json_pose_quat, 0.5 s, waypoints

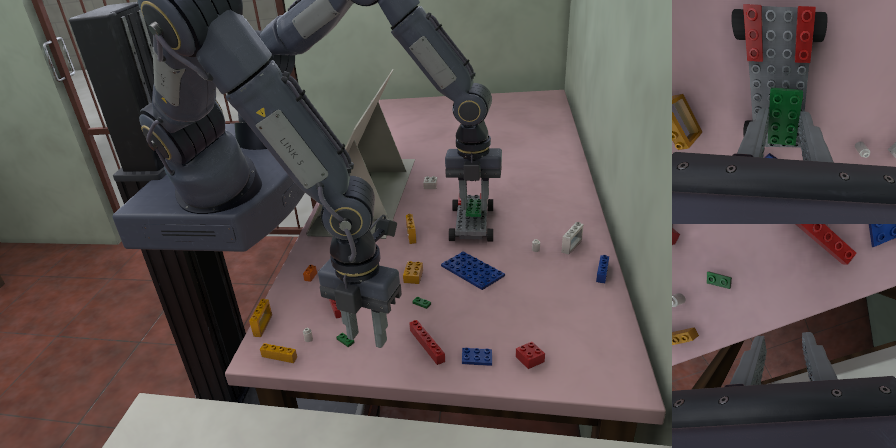R 382 -380 836, 0 0 -100, 96 -27 0, 38. L 528 80 808, 0 0 -100, 100 -5 0, 31. Base. Camera 571 -1009 1417, -27 82 -50, 96 24 -14
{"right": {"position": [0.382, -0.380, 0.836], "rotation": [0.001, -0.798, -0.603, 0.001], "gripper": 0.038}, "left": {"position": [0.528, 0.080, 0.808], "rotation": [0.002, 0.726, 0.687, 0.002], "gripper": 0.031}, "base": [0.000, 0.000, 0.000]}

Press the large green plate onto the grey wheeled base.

{"right": {"position": [0.382, -0.379, 0.836], "rotation": [0.000, -0.798, -0.603, 0.001]}, "left": {"position": [0.522, 0.069, 0.800], "rotation": [0.001, 0.708, 0.706, 0.001], "gripper": 0.000}}
